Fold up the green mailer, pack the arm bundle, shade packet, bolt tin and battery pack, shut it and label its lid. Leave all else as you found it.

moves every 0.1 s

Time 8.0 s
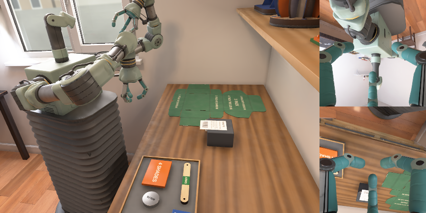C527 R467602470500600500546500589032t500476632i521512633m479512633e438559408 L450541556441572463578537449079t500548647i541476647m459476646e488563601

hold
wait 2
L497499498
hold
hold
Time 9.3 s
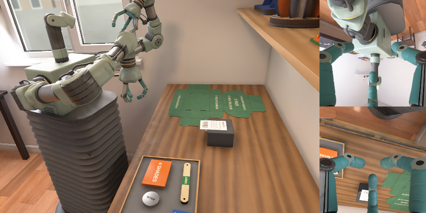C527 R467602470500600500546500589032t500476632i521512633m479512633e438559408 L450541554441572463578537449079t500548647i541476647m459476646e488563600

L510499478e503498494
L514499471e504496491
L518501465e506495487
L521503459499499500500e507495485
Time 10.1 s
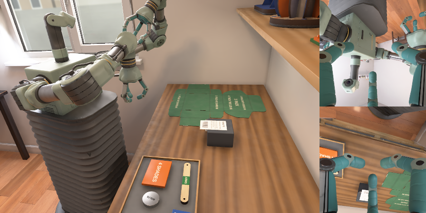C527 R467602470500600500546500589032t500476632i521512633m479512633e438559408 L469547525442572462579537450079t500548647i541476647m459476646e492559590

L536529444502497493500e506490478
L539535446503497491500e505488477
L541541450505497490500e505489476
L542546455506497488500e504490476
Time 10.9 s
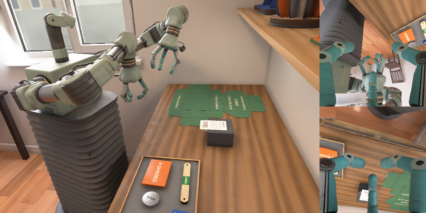C527 R467602470500600500546500589032t500476632i521512633m479512633e438559408 L502579496466590472589520458079t500548647i541476647m459476646e496551574

L545546492510501483500e500489479
L543542498510502484500e500490480
L541536504510503485500e500491481
L538531508510503486500e500493483
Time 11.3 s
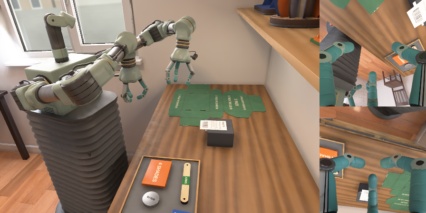C527 R467602470500600500546500589032t500476632i521512633m479512633e438559408 L518595496483598486590509458079t500548647i541476647m459476646e496547568

L534525510510503487500e499494485
L529520510509503488500e499494486
L523515510508502490500e499496488
L518510509506502492500e499497491
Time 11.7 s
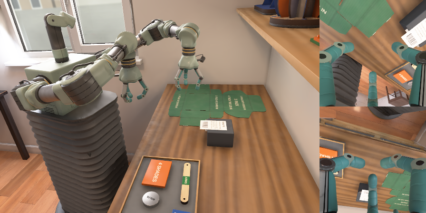C527 R467602470500600500546500589032t500476632i521512633m479512633e438559408 L530603501496600497589502455079t500548647i541476647m459476646e495545563

L512505507504501494500
L506502504502501497500
hold
hold
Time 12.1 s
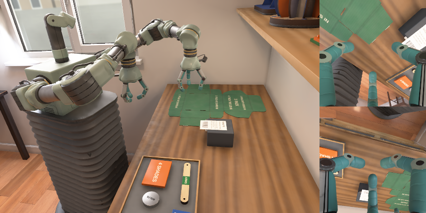C527 R467602470500600500546500589032t500476632i521512633m479512633e438559408 L533604502500600500589500454079t500548647i541476647m459476646e495544563

hold
hold
B504505507
B513514520
L501500502500500500500 B524526535
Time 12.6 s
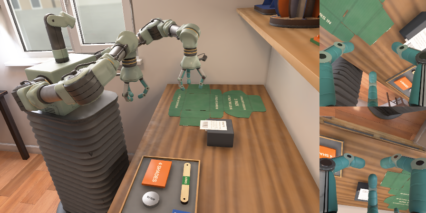C527 R469601473500600500543499590032t500476632i521512633m479512633e444559411 L534603506501600500590500456079t500548647i541476647m459476646e497544567

R506501504 B531536547
B536542555
B537542557
B534539553
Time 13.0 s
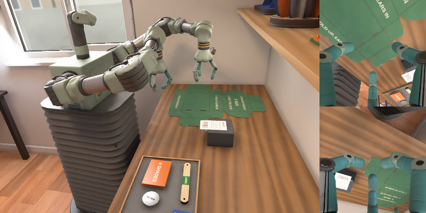C527 R497602498499600500529500596032t500476632i521512633m479512633e479559432 L556605541499600500596501471079t500548647i541476647m459476646e507545593

B527532543
B518521529
B508509513
hold
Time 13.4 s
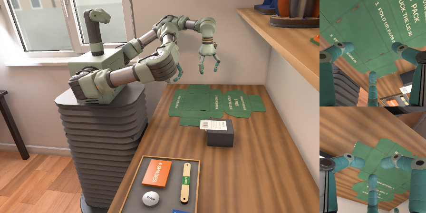C527 R509602514500600499520501598032t500476632i521512633m479512633e497559445 L563605563500600499598500480079t500548647i541476647m459476646e510544610

hold
hold
hold
hold
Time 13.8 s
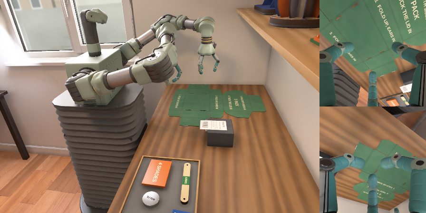C527 R507602512500600500520500598032t500476632i521512633m479512633e497559446 L562604561500600500598500480079t500548647i541476647m459476646e510544609

hold
hold
hold
hold
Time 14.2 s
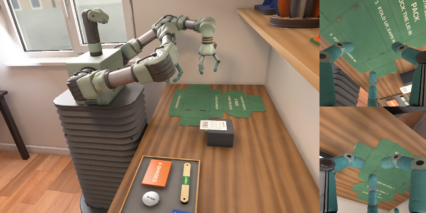C527 R508602513500600500520500598032t500476632i521512633m479512633e497559446 L563604562500600500598500480079t500548647i541476647m459476646e510544609

hold
hold
hold
R498503499e500505499 L498503499e502506497
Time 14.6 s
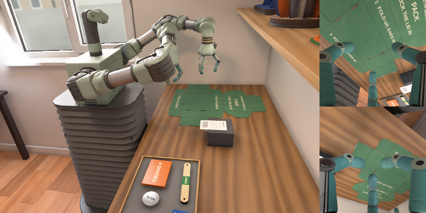C527 R508602513500600500520500598032t500476632i521512633m479512633e497559446 L563604562500600500598500480079t500548647i541476647m459476646e510544609

R498511499e500513499 L498510499e502514497
R498519499e500522499 L498519499e502522497
R499523499e500525500 L499523499e502526497
R499521499e500523500 L499520499e501524497
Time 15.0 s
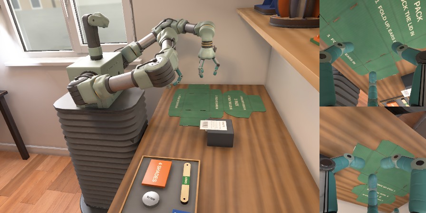C527 R508608513500600500520500598032t500476632i521512633m479512633e497565446 L562610561500600500598500480079t500548647i541476647m459476646e510550609

R499514499e500516500 L499513499e501517497
L498504499
hold
hold
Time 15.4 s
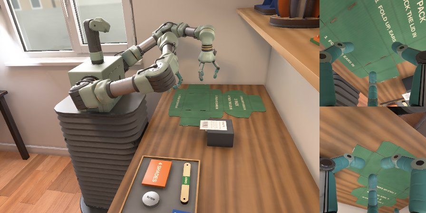C527 R508612513500600500520500598032t500476632i521512633m479512633e497569446 L562614561500600500598500480079t500548647i541476647m459476646e510554609

hold
hold
hold
R511502499501500500500 L497508499
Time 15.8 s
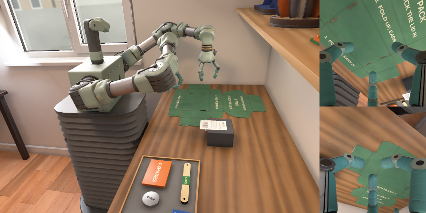C527 R508612513500600500520500598032t500476632i521512633m479512633e497569446 L563614561500600500598500480079t500548647i541476647m459476646e510554609

R525506499503500499500 L495518499
R541511498504500499500 L495524499
R551514498504500499500 L496523500
R557515498504500499500 L496519499
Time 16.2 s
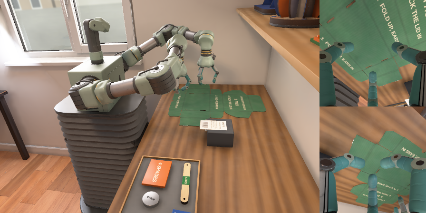C527 R521615513500600504520496598032t500476632i521512633m479512633e498572446 L561622561500600500598500480079t500548647i541476647m459476646e511558611

R558516498504500498500 L496514499
R559516498504500498500 L496507499
R559516497504500498500
R557515498504500498500
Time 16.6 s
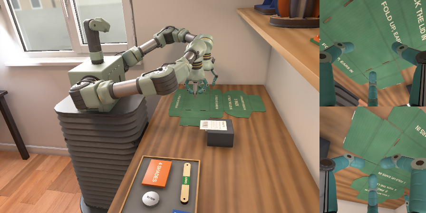C527 R543621513501600509520491598032t500476632i521512633m479512633e500576452 L561626561500600500598500480079t500548647i541476647m459476646e512560612

R553514498504501498500
R544512499504501498500
R535509499504500498500
R525506499504500498500
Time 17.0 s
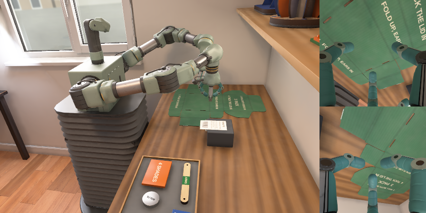C527 R560626513502599514521486597032t500476632i521512633m479512633e503579464 L561626561500600500598500480079t500548647i541476647m459476646e512560612

R518504498503500498500
R509502498502500498500
R503500499
hold
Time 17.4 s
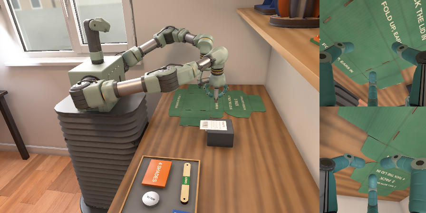C527 R566628513503599517520483596032t500476632i521512633m479512633e503580468 L561626561500600500598500480079t500548647i541476647m459476646e512560612

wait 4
R497498500 L499499500
L500499500
hold
R497499499
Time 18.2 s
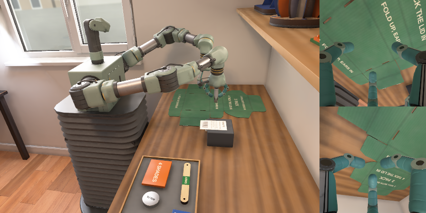C527 R566628513503599517520483596032t500476632i521512633m479512633e503580468 L561626561500600500598500480079t500548647i541476647m459476646e512560612

hold
hold
R498512499 L498511499
R499526499 L498526500
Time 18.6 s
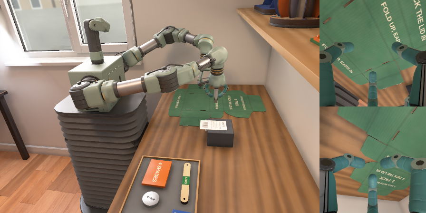C527 R566629513504599517520483597032t500476632i521512633m479512633e503580467 L561627561500600500598500480079t500548647i541476647m459476646e512561612

R499541499 L499543500
R500547500 L500551500
R499545500 L499550499
R499537500 L498542499
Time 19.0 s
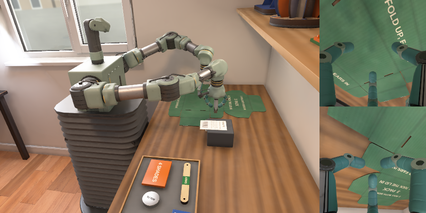C527 R566645513503599517520483597032t500476632i521512633m479512633e504591466 L561644561500600500598500480079t500548647i541476647m459476646e515570613

R498527499 L498531499
R498520500 L498524499
R498515500 L498517500
R499513502 L498516500
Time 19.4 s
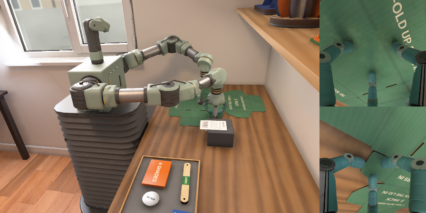C527 R566653513504599517520483596032t500476632i521512633m479512633e504596466 L561652561500600500598500480080t500548647i542476646m459476646e516575613

R500509504 Lm499500501
R502504506 L499516501
R502501506 Li499500502
R501500505502500500500 Lm498501502
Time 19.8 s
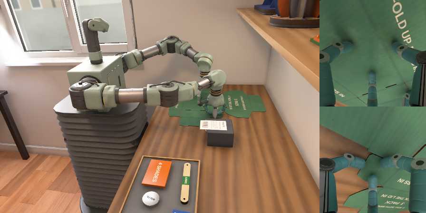C527 R566655515504599517520483597032t500476632i521512633m479512633e504598469 L561652561501600500598499480080t500548646i542475645m459475645e516576613

R501499503507500499500t500500501 L498516501
R500498502514500497500
R500498502517500496500 Li498501503m498501503
R500498502518500496500 Lm497501503
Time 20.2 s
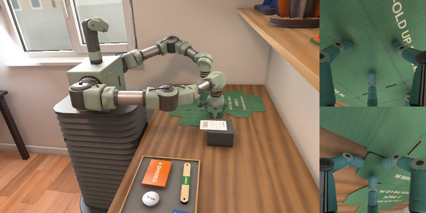C527 R566654515506596529520471594033t500474633i521512633m479512633e503600462 L561652561500600500598500480080t500548647i543475646m460475646e517576612

R500498502516500497500t500503500
R500497502514500497500t500504499e494522480
R500495503515499497500t500505499 Li496501502m495501502
R500491503516499496500 Lm494501502
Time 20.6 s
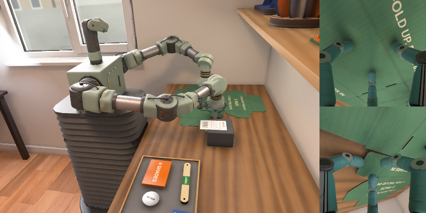C527 R566652515510589544519455587034t500473634i521512633m479512633e501607453 L561652561499600500598501480080t500548647i543476647m461476646e517576612

R501486505516500496500t500506498
R502480508514500497500t500507498 Li495501502m493501502
R503475514
R504473520t500507498 Lm492501502
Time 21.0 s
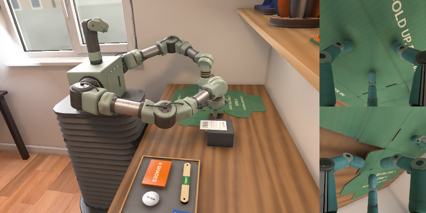C527 R567645516512581558517441579032t500476632i521512633m479512633e500610448 L561652561499600500598501480080t500548647i543476647m461476646e517576612

R506474528500499500500 Li494501502
R507478532498499500500t500502501 Lm491501502
R507486535500500500500t500499503
R507494535503500499500t500497504 Li495501501m491500501
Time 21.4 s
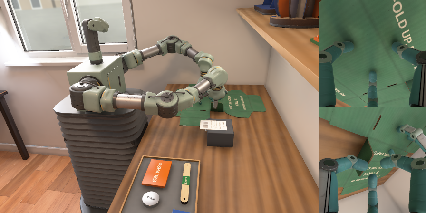C527 R569637526512581557516442580028t500482629i521512633m479512633e503603457 L561652561499600500598501480079t500548647i542476647m459477647e517575612

R507503534507500499500t500496504
R508508533509500498500t500494504
R507511529512500497500t500496502
R506515526512500497500t500496501 Li496501501
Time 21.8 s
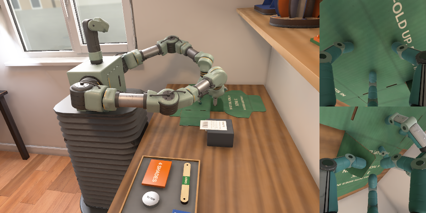C527 R571639539513575565515434573031t500477633i521512633m479512633e503606466 L561652561499600500598501480080t500548647i541476647m459476646e517575612

R505519520511501497500
R504519516508501498500
R503518511 Lm492500502
R502515508
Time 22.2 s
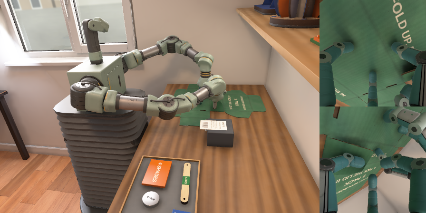C527 R572645545515567572514426566032t500475634i521512633m479512633e502613470 L561652561500600500598500480080t500548647i541476646m459476646e517575612

R501509504
R500506502t500499500
hold
hold
Lm491499502
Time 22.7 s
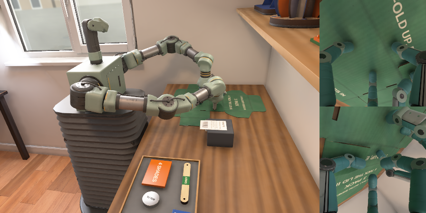C527 R573647546516568572514426566031t500477632i521512633m479512633e502614471 L561652561500600500598500480080t500548647i542476646m459476646e517576612

R500501501t500493502i503502500m497502500
R499488497499499500500t500485505i511506505m489506505
R498472490496499501500t500476512i514508512m486508512
R496461478494500502500t500468513i514508511m486508511 Li497501502
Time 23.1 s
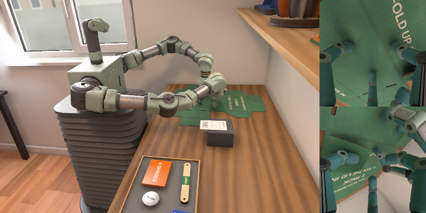C527 R572641544515570570514429569060t500460640i532518641m468518641e503611470 L561652561499600500598501480080t500548647i541476646m459476647e517576612

R493460471493500502500t500476508i513508509m487508509 L498514500
R493467471492502501500t500493503 L499502502t500501500
R493473476492503500500t500506501 L502487505
R491476475492504500500t500510500 L507469512
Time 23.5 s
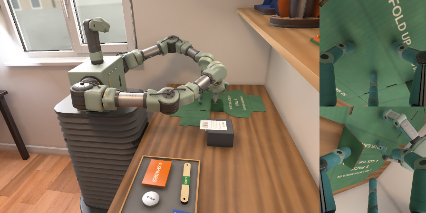C527 R571630534516577562517436575082t500448646i541524647m459524647e503602462 L562650562499600500598501480082t500548647i539476648m452476648e516575613

R488476471492504499500t500505500 L513453520499499497500i501500500m499500500
R483483466491504499500 L517450529497497494500i502500499m506500499
R481496465491504499500 L522457535495495493500i503500498m507500498
R484514469491504500500 L527468541494494492500
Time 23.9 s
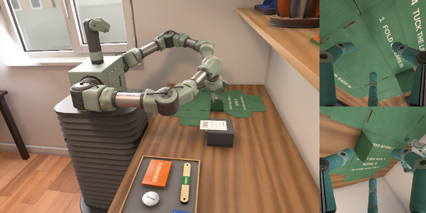C527 R566626522520583552520444581081t500452646i542524647m458524647e502597450 L569634573506600496598494484081t500549647i540477647m457476647e511568619

R487528476492504500500 L531479545494494492500
R491535484492504500500 L533493547494494491500m501500500
R493534490492504499500 L532504547494494491500
R495530494491504499500 L528518541495494491500t500499500
